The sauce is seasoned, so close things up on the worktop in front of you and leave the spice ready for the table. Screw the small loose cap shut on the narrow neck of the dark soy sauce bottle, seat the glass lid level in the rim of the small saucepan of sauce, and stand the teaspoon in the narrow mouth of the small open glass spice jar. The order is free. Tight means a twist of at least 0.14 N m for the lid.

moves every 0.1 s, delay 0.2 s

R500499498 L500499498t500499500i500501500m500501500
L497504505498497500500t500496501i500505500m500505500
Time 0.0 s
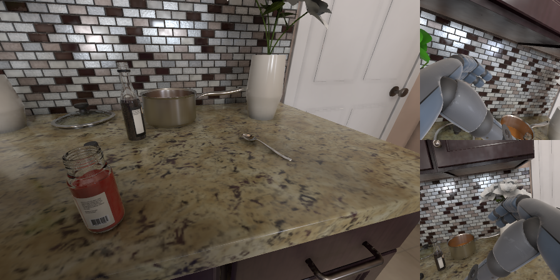C525 R547464275422551537519463591083t517489604i526592607m507592607e611503196 L399457313582542539525534410083t517511604i526408607m507408607e373521261

L493512516495492500500
L489522528491487499500t500494501i500505500m500505500
L486531538488482499500t500496501i500501500m500501500
L487536543488479499500t500489502i500506501m500503501
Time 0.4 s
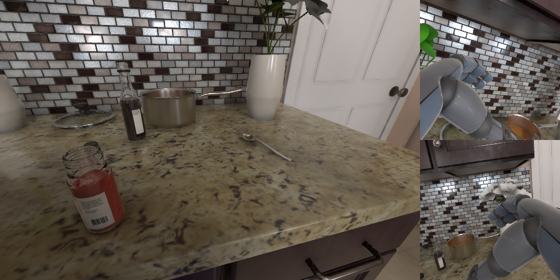C525 R547464275422552536519463591083t517489604i526592607m507592607e611503196 L396463320578545544535527410078t517506605i526413607m507413607e374523259

L489540544489478499500t500498500i500501500m500501500
L492541544490477499500t500493501i500506500m500503500
L494542544491476499500t500487501i500510500m500505500
L497542543492476499500t500504499i500500499m500500499
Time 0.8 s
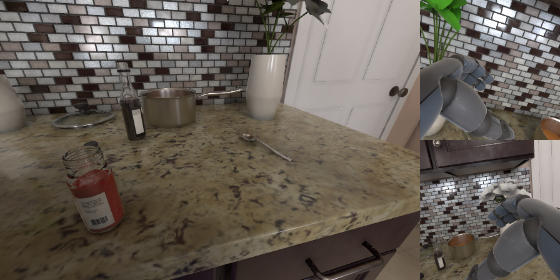C525 R547464275422552536519463591083t517489604i526592607m507592607e611503196 L391480340562552558562512422068t517500606i526416607m507416607e375525256

L498542543493476499500i500497500m500497500
L500543543494476499500
L502544542495476499500
L504544541495478500500e512498529
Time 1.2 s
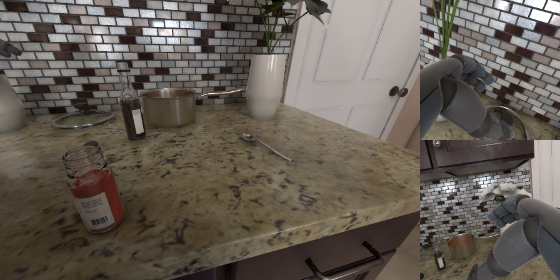C525 R547464275422552536519463591083t517489604i526592607m507592607e611503196 L389500359541559570585504448070t517502606i526416607m507416607e377526261

L504545541496479500500e516498532
L504540535497482500500e519500530
L505535527497487500500e519502524
L503522516498493500500
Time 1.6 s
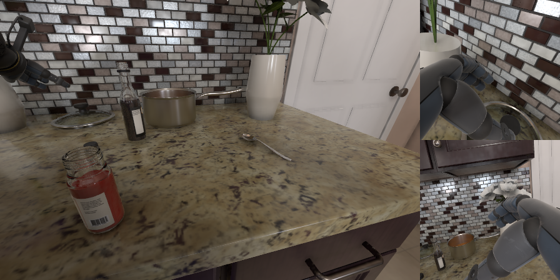C525 R547464275422552536519463591083t517489604i526592607m507592607e611503196 L390519377519563575597501476072t517503605i526416607m507416607e384526273

L502508506
L501500500
hold
hold
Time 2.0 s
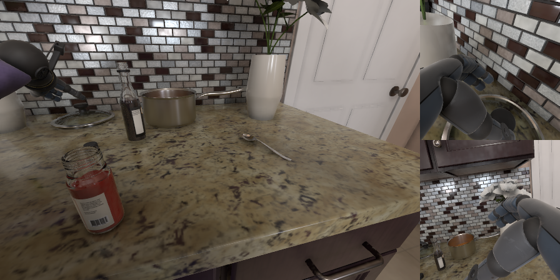C525 R547464275422552536519463591083t517489604i526592607m507592607e611503196 L391525382514564575598500482072t517503605i526416607m507416607e387526277

hold
hold
L499497497
hold
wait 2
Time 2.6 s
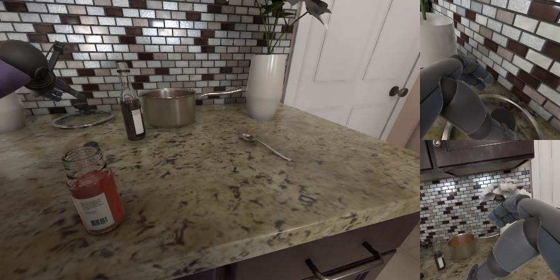C525 R547464275422552536519463591083t517489604i526592607m507592607e611503196 L391525381514564575598500482072t517503605i526416607m507416607e387526277

L503501499t500494500i500504500m500504500
L506504499
L507508502500501500500t500495500i500504500m500504500
L506511505t500495500i500504500m500504500
L504511507t500495500i500504500m500504500
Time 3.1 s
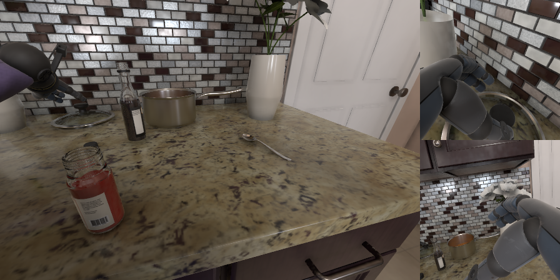C525 R547464275422552536519463591083t517489604i526592607m507592607e611503196 L393527382514565575598500481063t517498606i526419607m507419607e388527277

L502510507t500495500i500504500m500504500
L501507505t500495500i500504500m500504500
L501504502t500496500i500505500m500505500
L500501500t500496500i500505500m500505500
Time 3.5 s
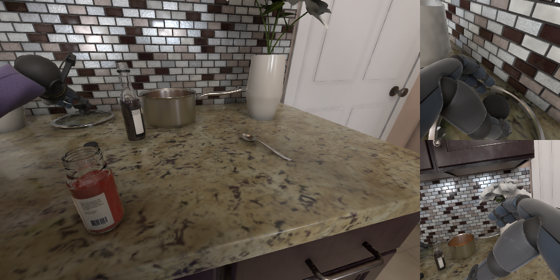C525 R547464275422552536519463591083t517489604i526592607m507592607e611503195 L394532385515565575598500481053t517492606i526424607m507424607e390528278

L500499499t500496500i500505500m500505500
Lt500496500i500505500m500505500
Lt500501500i500505500m500505500
Li500506500m500506500
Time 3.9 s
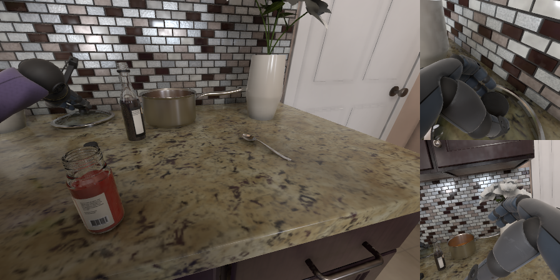C525 R547464275422552536519463591083t517489604i526592607m507592607e611503195 L394533385515565575598500481043t517488606i526430607m507430607e391528278

Li500506500m500506500
Li500506500m500506500
Li500506500m500506500
Lt500497500i500502499m500502499
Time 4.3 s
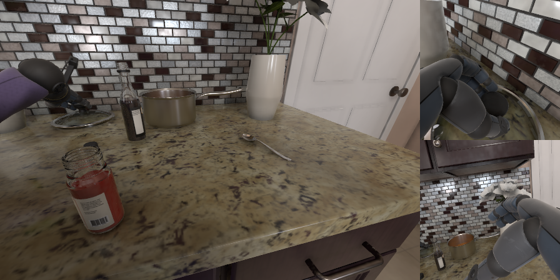C525 R547464275422552536519463591083t517489604i526592607m507592607e611503195 L394533385515565575598500481037t517490606i526437607m507437607e391528278

Lt501485498i500509497m500504498
Lt502473495i500515494m500508497
Lt502468492i500519492m500510497
Lt502471492i500519492m500510497
Lt503469491i500522491m500513496
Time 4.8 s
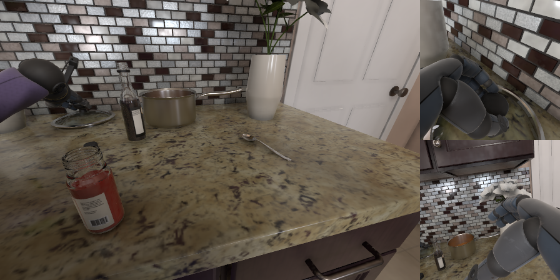C525 R547464275422552536519463591083t517489604i526592607m507592607e611503195 L394533385515565575598500481031t517486605i526440606m507440606e391528278

L500495498
L500480498e496493506
L502463499500501500500e494487511
L513454501501506500500e495484514
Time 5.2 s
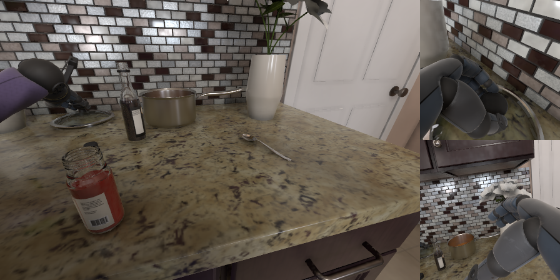C525 R547464275422552536519463591083t517489604i526592607m507592607e611503195 L394532385515565575598500481030t516486605i526440606m507440606e390527279

L526455502500513500500e497484515
L539462504500518500500e500486515
L547471504500521500500t506469491e503488514
L551478503500522500500e505490514
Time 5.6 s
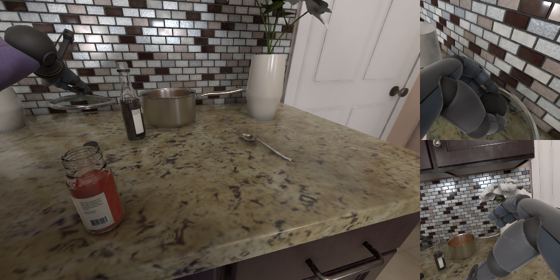C525 R547464275422552536519463591083t517489604i526592607m507592607e611503196 L402515386524565572595500468030t514486605i526440606m507440606e389521285

L552479502501522500500
L553482502500522500500
L553483502500521500500
L554485501500521500500
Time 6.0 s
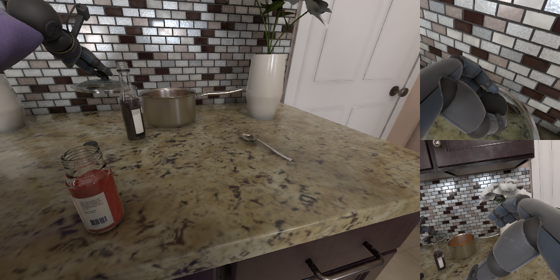C525 R547464275422552536519463591083t517489604i526592607m507592607e611503196 L425506388546565561580500440030t515486606i526440606m507440606e392517291

L554487500501520500500
L555489500501520500500t507469491
L553493500500519499500
L542503499500516499500e517498510
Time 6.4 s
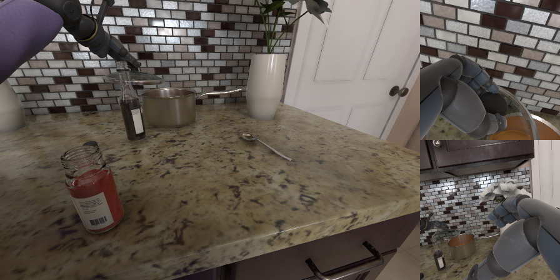C525 R547464275422552536519463591083t517489604i526592607m507592607e611503196 L448501388562565545558501419030t515486606i526440606m507440606e400515298

L529512499500513500500
L514509499500507500500
L505502499
L500498498
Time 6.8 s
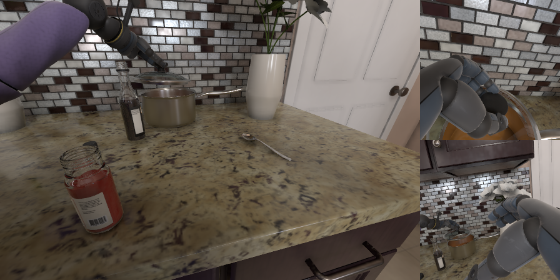C525 R547464275422552536519463591083t517489604i526592607m507592607e611503195 L465504388570565529539500408030t517486606i526440606m507440606e405515300

hold
hold
hold
L500501497502500498500
L501505496504500497500
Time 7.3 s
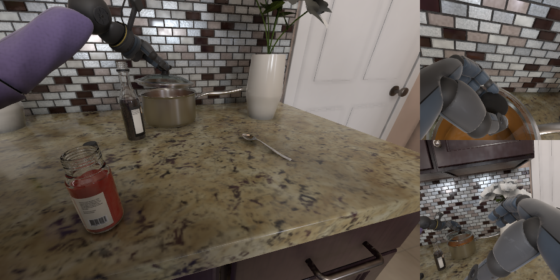C525 R547464275422552536519463591083t517489604i526592607m507592607e611503195 L465504388570565529538500408030t517486606i526440606m507441606e405515300

L502507496505500496500
L501507497505500496500
L500507497
L500506497
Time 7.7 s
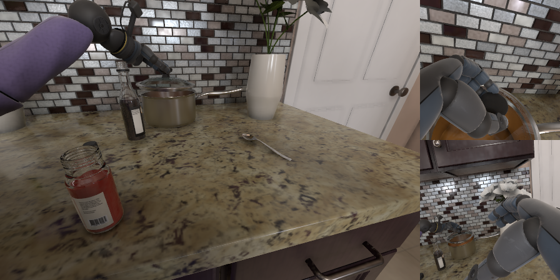C525 R547464275422552536519463591083t517489604i526592607m507592607e611503195 L466507388573560533539503408030t517486606i526441606m507441606e404520297

L500503498
L500503499
L499502499
L499501498
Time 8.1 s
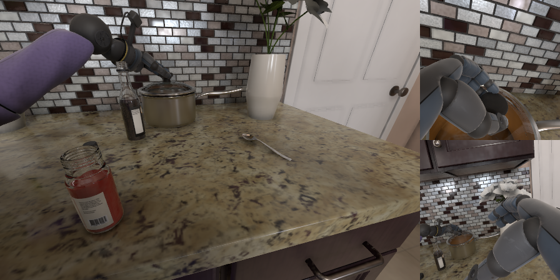C525 R547464275422552536519463591083t517489604i526592607m507592607e611503195 L466510387574558533538504408030t517486606i526441606m507441606e404521295

hold
hold
L500499499t503476494i500516494m500509497
Lt501492499i500506498m500503499
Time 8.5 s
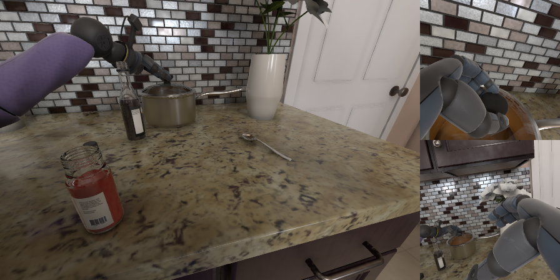C525 R547464275422552536519463591083t517489604i526592607m507592607e611503196 L466511387574558533539504408030t518486606i526441606m507441606e404522295

Lt500501500i500499500m500499500
Lt500503500i500497500m500497500
Lt500505500i500495500m500495500
Lt500514499i500482499m500483499
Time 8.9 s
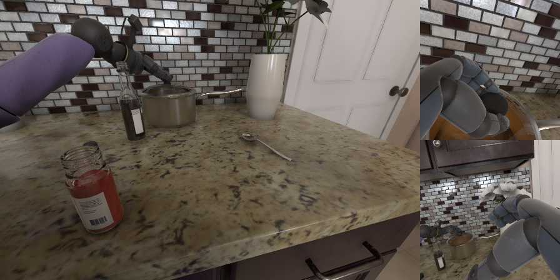C525 R547464275422552536519463591083t517489604i526592607m507592607e611503196 L466511387574558533539504408035t518489606i526438607m507438607e404522295

Lt500519499i500474499m500474499
Lt499514500i500480500m500480500
Li500490500m500490500
Li500498500m500498500
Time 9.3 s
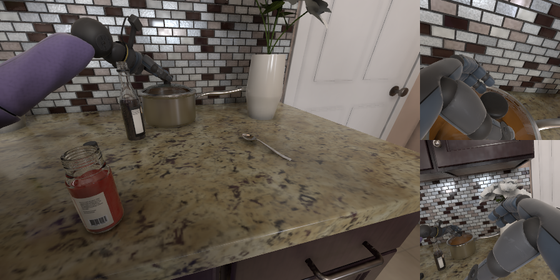C525 R547464275422552536519463591083t517489604i526592607m507592607e611503196 L466511387574558533538504408076t517506605i526415606m507415606e404522295

L498496498t500499500
L489485493
L478475488502500501500
L471476485510499509500
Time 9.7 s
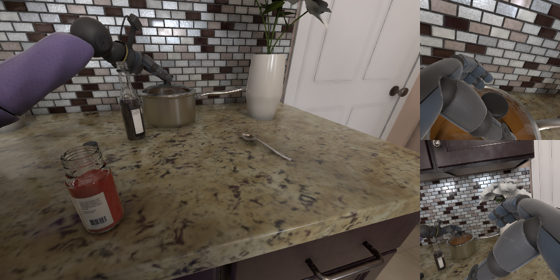C525 R547464275422551536519463591083t517489604i526592607m507592607e611503195 L464509386574558533539504408078t517507605i526413606m507413606e402521295

L469483484519498518500
L471491485524498523500
L473497483526498523500
L473505476523500517500e486523461
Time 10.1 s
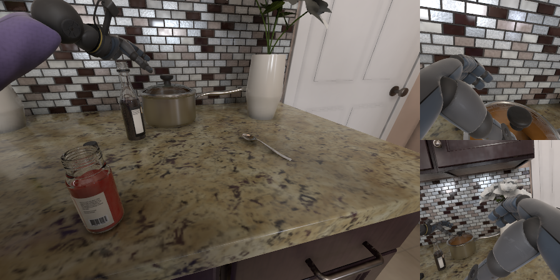C525 R547464275422552536519463591083t517489604i526592607m507592607e611503196 L451502381560563550536534413078t517506605i526413606m507413606e390519288

L470512468519502510500e495536449
L470519462510504499500
L474526457499507486500
L481527457489510476500
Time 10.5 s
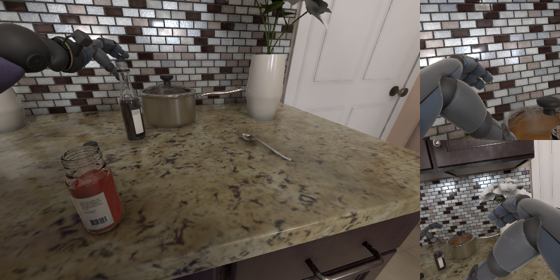C525 R547464275422552536519463591083t517489604i526592607m507592607e611503196 L439507369552555565528561426078t517506605i526413606m507413606e384530267

L499497500501500500500
hold
hold
L499500499499500499500
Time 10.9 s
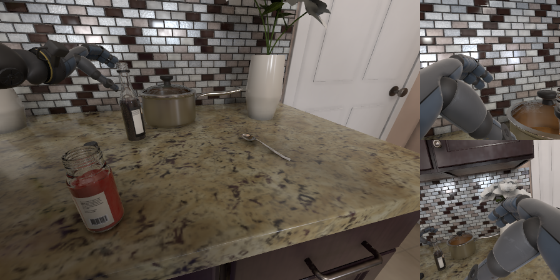C525 R547464275422551536519463591083t517489604i526592607m507592607e611503196 L437508366555554564528560425078t517506605i526413606m507413606e382530263

hold
L498499499500500500500
Le497496502
hold
Le495493503
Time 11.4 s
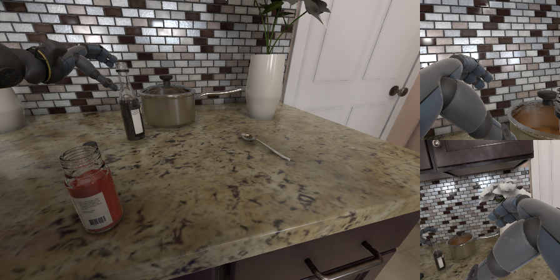C525 R547464275422551536519463591083t517489604i526592607m507592607e611503196 L437507366555553564528560425078t517506605i526413606m507413606e381530263

hold
hold
hold
hold
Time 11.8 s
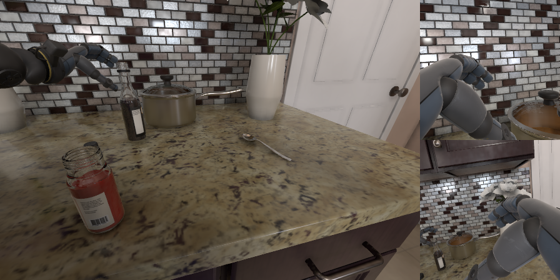C525 R547464275422552536519463591083t517489604i526592607m507592607e611503196 L437508366555553564528560425078t517506605i526413606m507413606e380528263

hold
L500499499
R500500499e498499497 Le502498499
Re497497493 Le504495497
Re496495491 L500499498e505493495
Re496494490 Le505492494
Re495493488 L500500499e506490494
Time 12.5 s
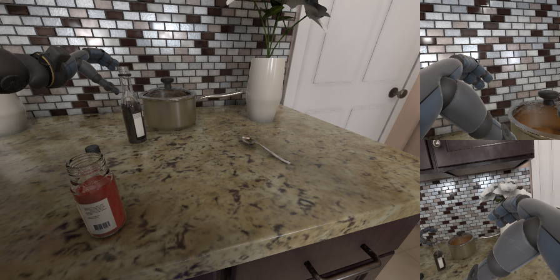C525 R547468276422551537519463591083t517489604i526592607m507592607e610506194 L437512367555553564528560425078t517506605i526413606m507413606e382530262

Re495491487 Le507489494
Re495491488 Le507489494
Re495491488 Le507489494
Re495490489 Le507489494
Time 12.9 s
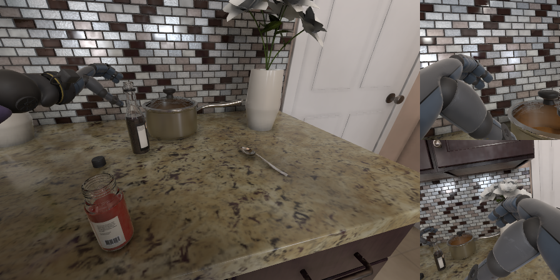C525 R548477277422551536519463591083t517489604i526592607m507592607e609511189 L438520368555553564528560425078t517506605i526413606m507413606e385534260

Re495491491 Le506489495
R499499498e496492493 Le505491496
Re497494495 L499498499e504493498
R500498498 Le502496499
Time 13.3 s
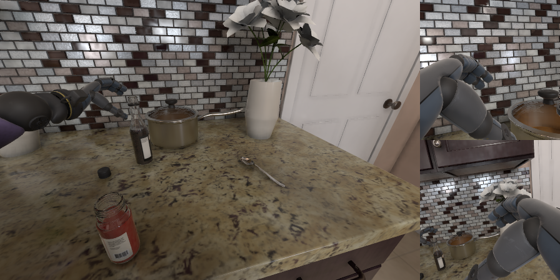C525 R548485277422551537519463591083t517489604i526592607m507592607e607515186 L438528368555553564528560425078t517506605i526413606m507413606e387537258

hold
hold
hold
R500498499 L500497498
hold
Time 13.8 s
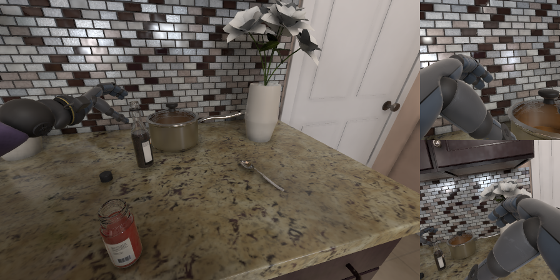C525 R548486277422551537519463591083t517489604i526592607m507592607e607515185 L438530368555553564528560425078t517506605i526413606m507413606e388538258

L499499497499501499500
L496506492496503492500
L492513485492506485500
L491519475487507477500
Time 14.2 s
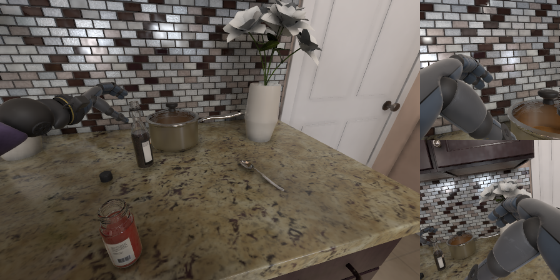C525 R548486278422551537519463591083t517489604i526592607m507592607e607515185 L438530368557553563528559424078t517506605i526413606m507413606e386537257

L493523467484507472500
L497526462482506470500
L502525463482506471500
L514522475486504477500
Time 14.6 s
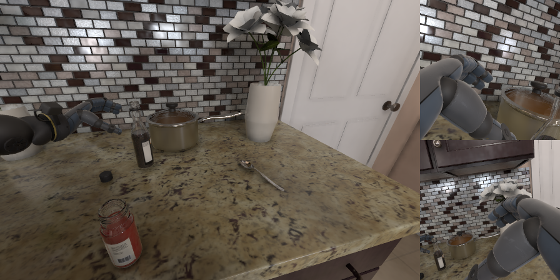C525 R548486277422551537519463591083t517489604i526592607m507592607e607515185 L435539356579540546536530412078t517506605i526413606m507413606e377531247

L522516489490503484500
L517508497495502492500
L506501499
L501498499500500500500
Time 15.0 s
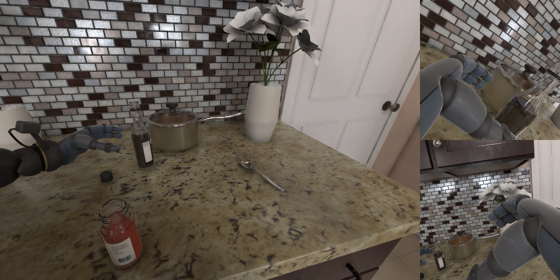C525 R548486278422551537519463591083t517489604i526592607m507592607e607515185 L442547347591521535536501407078t517506605i526413606m507413606e377532245

L500498499
L501499499t500494500i500505500m500505500
L508500502
L515501505t500494500i500505500m500505500
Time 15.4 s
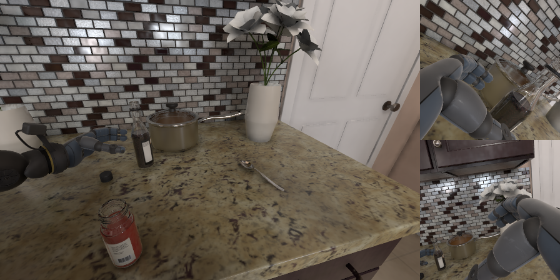C525 R548486278422551537519463591083t517489604i526592607m507592607e607515185 L442548347591521535536500407077t517506605i526413606m507413606e377532245

L520501506t500495500i500505500m500505500
L520501506t500494500i500505500m500505500
L516502505t500494500i500505500m500505500
L510501503t500494500i500505500m500505500
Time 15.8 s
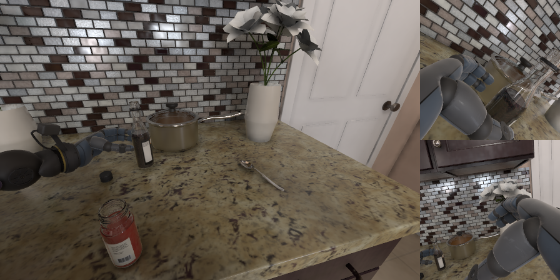C525 R548486278422551537519463591083t517489604i526592607m507592607e607515185 L449549350591521535536500407063t517498605i526420606m507420606e384538247

L505500501t500495500i500505500m500505500
Lt500495500i500505500m500505500
Lt500496500i500505500m500505500
Lt500496500i500505500m500505500
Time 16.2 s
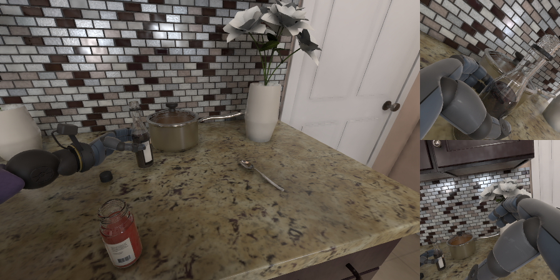C525 R548486278422551537519463591083t517489604i526592607m507592607e607515185 L453549351591521535536500407050t517492605i526426606m507426606e387540249

Lt500496500i500505500m500505500
Lt500501500i500505500m500505500
Lt500499500i500501500m500501500
Lt500491499i500505499m500502499
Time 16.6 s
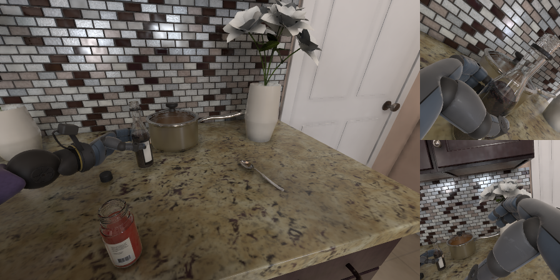C525 R548486278422551537519463591083t517489604i526592607m507592607e607515185 L453549351591521535536500407042t517489606i526431607m507431607e387540249

Lt501481498i500509498m500504499
Lt501477496i500514497m500507499
Lt501479496
Lt501478495i500516496m500509498
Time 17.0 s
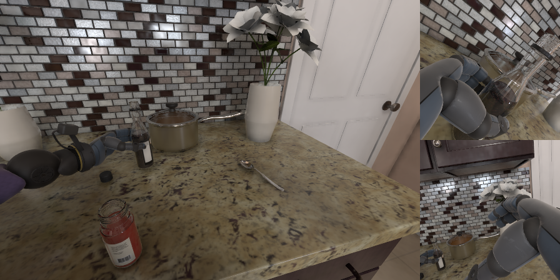C525 R548486278422551537519463591083t517489604i526592607m507592607e607515185 L453549351591521535536500407040t517487606i526432606m507432606e387540248

hold
Lt501479496
L501497498
L507491495500503500500
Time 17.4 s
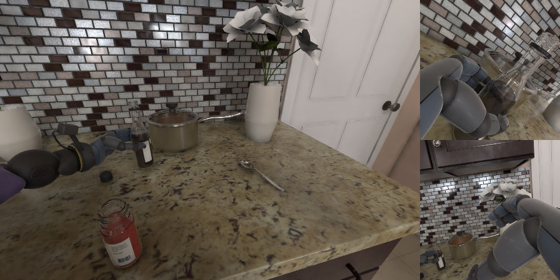C525 R548486278422551537519463591083t517489604i526592607m507592607e607515185 L453549351591521535536500407039t517486605i526432607m507432607e387540248

L515484491500507500500
L527485484500511500500
L537489478500515499500
L540493475501516500500
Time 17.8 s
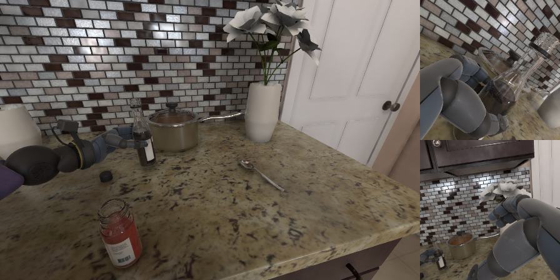C525 R548486278422551537519463591083t517489604i526592607m507592607e607515185 L458546349593521529530500404039t517487606i526432606m507432606e384537251

L540496474501515500500
L541498473500515500500
L540498472500515500500
L539499472500515500500
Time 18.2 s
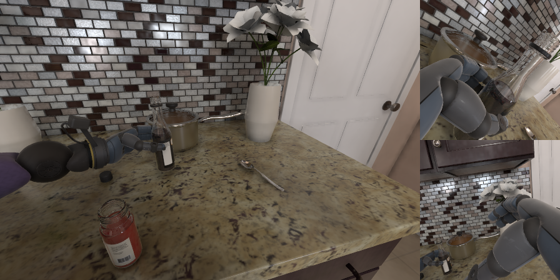C525 R548486278422551537519463591083t517489604i526592607m507592607e607515185 L475544337598521507507500400039t517487606i526432606m507432606e383534259

L539500471500514500500
L539501471500513500500
L537503472500513500500
L531508476500511500500
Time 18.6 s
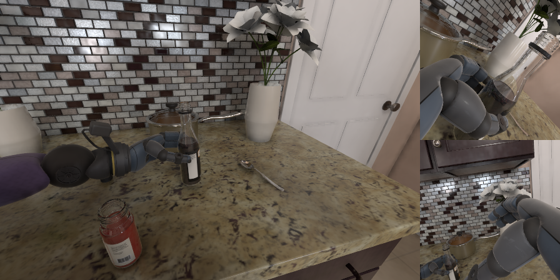C525 R548486277422551537519463591083t517489604i526592607m507592607e607515185 L492545325597521487486500401039t517487606i526432606m507432606e386533267

L522513482500508500500
L511509490
hold
hold
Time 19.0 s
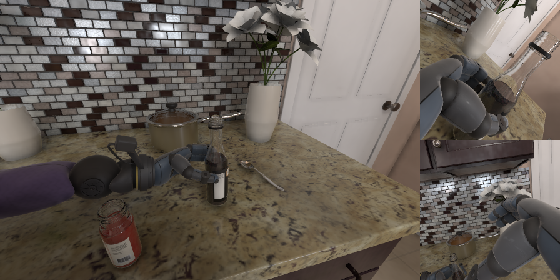C525 R548486277422551537519463591083t517489604i526592607m507592607e607515185 L504549315594521473472500404039t517487606i526432606m507432606e391533272

L499499499
R498501500t500504501i500495500m500495500 Lt501484497i500512497m500507499
R494509505498499503500t500509502i500493501m500497500 Lt500494500i500504500m500502500
R488519511496498506500t500503501i500496500m500496500 Lt500501500i500499500m500499500
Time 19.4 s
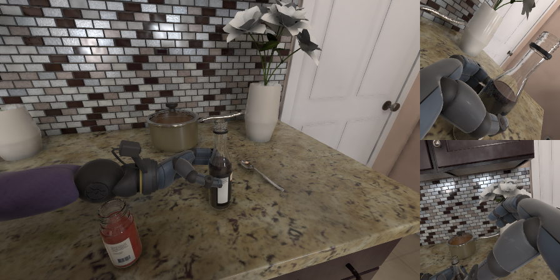C525 R548486277422551537519463591083t517489604i526592607m507592607e607515185 L504549315594521473472500404039t517487606i526432606m507432606e391533272

R482532518494498509500 Lt500503500i500497500m500497500
R478541523494499512500 Lt500504500i500495500m500495500
R477546524493501512500 L500499499t500510500i500491500m500490500
R478548524493502511500 L497498499t500508500i500494500m500494500
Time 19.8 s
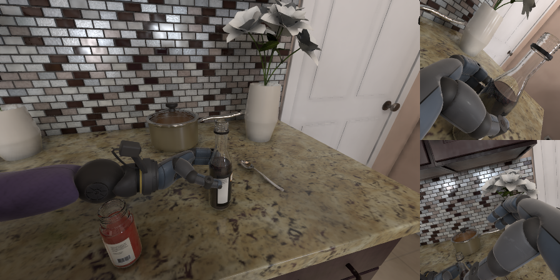C525 R542496284416545531520472594078t517493606i526587607m507587607e600524189 L504549315594521473472500404045t517490606i526430607m507430607e391533272

R480548524494503511500 L483495503501500501500t500504500
R481549524494504511500 L466493508502501502500
R481549524494505510500 L455496512505503509500
R482548523495506508500 L452501513508506517500
